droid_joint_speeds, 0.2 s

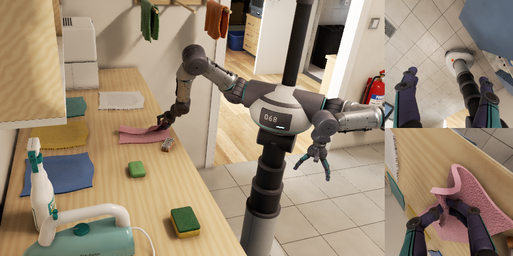R joints 136 24 -52 136 14 30 -145, 115 -473 34, -7 -63 -78, 8 77 -63, 0, tips 0 -10 93, 8 0 94, -8 2 94. L joints 130 51 60 123 112 80 -26, 276 170 130, 0 0 -100, 0 -100 0, 83, tips 0 50 96, 8 -49 97, -8 -49 97. Torso joints 333. Camera 1260 206 740, -80 -37 -47, -45 89 6

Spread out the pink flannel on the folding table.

[0.00, 0.00, 0.00, 0.00, 0.00, 0.00, 0.00, 1.00, 0.000, -0.039, 0.046, 0.000, 0.049, 0.036, 0.000, 0.050, 0.040, 0.00, 0.00, 0.00, 0.00, 0.00, 0.00, 0.00, 0.00, 0.000, 0.000, 0.000, 0.000, 0.000, 0.000, 0.000, 0.000, 0.000, 0.000]
